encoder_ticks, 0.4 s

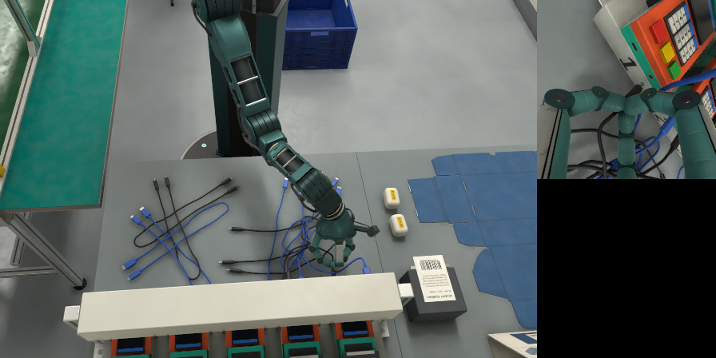R joints -48 44 71 24 -86 77, 504 488 51, 58 26 -78, 71 -63 32, 1, tips 0 -10 138, 4 3 135, -10 6 137. Torso joints 542. Base. Camera 933 428 1086, -50 -15 -85, -35 94 4
1497,2546,2859,2324,1065,2924,1,0,-10,138,4,3,135,-10,6,137,542,0,0,2048

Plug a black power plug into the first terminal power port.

1495,2542,2867,2323,1062,2927,0,0,-2,133,-2,0,131,-2,1,131,542,0,0,2048
